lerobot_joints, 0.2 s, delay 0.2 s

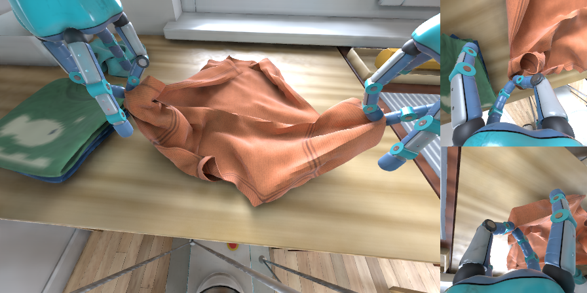R joints 55 63 -65 138 72 -84 20, 296 -210 90, 0 9 -100, 42 91 8, 0, tips 0 -8 120, 76 0 122, 0 5 119, -83 0 119. L joints 83 50 -88 126 -98 70 22, 334 132 101, -2 -8 -100, 33 -94 7, 0, tips 0 7 120, 76 0 122, 0 -5 119, -76 0 121. Torso joints 400. Base. Head 0 56. Camera 148 0 239, 56 0 -83, 0 -100 0
{"right_j1.pos": 55.2, "right_j2.pos": 63.2, "right_j3.pos": -65.4, "right_j4.pos": 138.4, "right_j5.pos": 72.4, "right_j6.pos": -83.6, "right_j7.pos": 19.6, "right_grip.pos": 0, "right_thumb_x.pos": 0.0, "right_thumb_y.pos": -7.6, "right_thumb_z.pos": 119.8, "right_index_x.pos": 75.9, "right_index_y.pos": 0.0, "right_index_z.pos": 121.8, "right_middle_x.pos": 0.0, "right_middle_y.pos": 5.0, "right_middle_z.pos": 118.6, "right_ring_x.pos": -83.0, "right_ring_y.pos": 0.0, "right_ring_z.pos": 118.8, "left_j1.pos": 83.4, "left_j2.pos": 50.2, "left_j3.pos": -88.4, "left_j4.pos": 125.8, "left_j5.pos": -98.1, "left_j6.pos": 70.2, "left_j7.pos": 22.1, "left_grip.pos": 0, "left_thumb_x.pos": 0.0, "left_thumb_y.pos": 7.0, "left_thumb_z.pos": 119.6, "left_index_x.pos": 75.5, "left_index_y.pos": 0.0, "left_index_z.pos": 121.6, "left_middle_x.pos": 0.0, "left_middle_y.pos": -5.1, "left_middle_z.pos": 119.0, "left_ring_x.pos": -75.8, "left_ring_y.pos": 0.0, "left_ring_z.pos": 121.4, "t1.pos": 400.3, "forward.pos": 0.0, "left.pos": 0.0, "turn_left.pos": 0.0, "pan.pos": 0.1, "tilt.pos": 56.1}

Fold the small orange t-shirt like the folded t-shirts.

{"right_j1.pos": 54.4, "right_j2.pos": 64.0, "right_j3.pos": -65.6, "right_j4.pos": 138.8, "right_j5.pos": 71.8, "right_j6.pos": -83.0, "right_j7.pos": 19.1, "right_grip.pos": 0, "right_thumb_x.pos": 0.0, "right_thumb_y.pos": 15.3, "right_thumb_z.pos": 101.0, "right_index_x.pos": 75.6, "right_index_y.pos": 0.0, "right_index_z.pos": 122.0, "right_middle_x.pos": 0.0, "right_middle_y.pos": -24.9, "right_middle_z.pos": 89.6, "right_ring_x.pos": -84.7, "right_ring_y.pos": 0.0, "right_ring_z.pos": 117.4, "left_j1.pos": 80.8, "left_j2.pos": 53.6, "left_j3.pos": -90.0, "left_j4.pos": 127.9, "left_j5.pos": -101.1, "left_j6.pos": 68.2, "left_j7.pos": 17.2, "left_grip.pos": 0, "left_thumb_x.pos": 0.0, "left_thumb_y.pos": -15.8, "left_thumb_z.pos": 100.6, "left_index_x.pos": 75.4, "left_index_y.pos": 0.0, "left_index_z.pos": 121.7, "left_middle_x.pos": 0.0, "left_middle_y.pos": 25.9, "left_middle_z.pos": 89.0, "left_ring_x.pos": -76.2, "left_ring_y.pos": 0.0, "left_ring_z.pos": 121.2, "t1.pos": 400.3, "forward.pos": 0.0, "left.pos": 0.0, "turn_left.pos": 0.0, "pan.pos": 0.1, "tilt.pos": 56.0}
